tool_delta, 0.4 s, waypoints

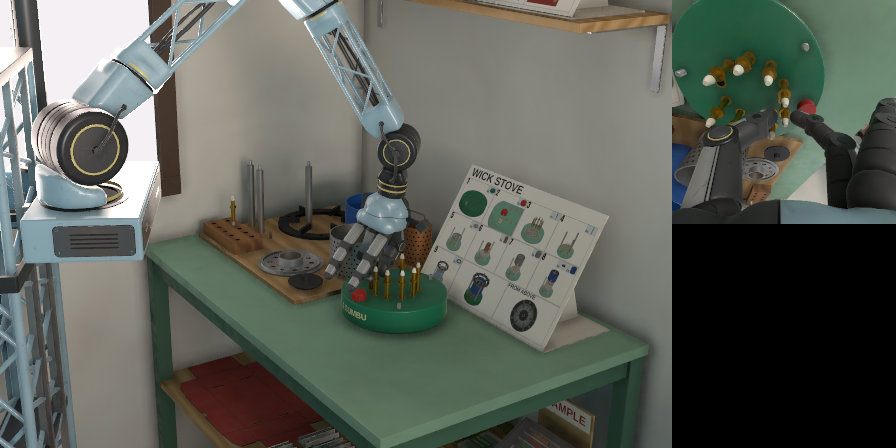R 91 806 1920, -14 99 5, -65 -5 -76, 16, tips 0 -21 176, 30 120 161, 0 18 178, -30 123 159. Base. Camera 1717, 0 34 94, 100 -1 0

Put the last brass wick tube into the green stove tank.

R467498447499501493502t500500500i500504496m500500500r500502498 B500500500
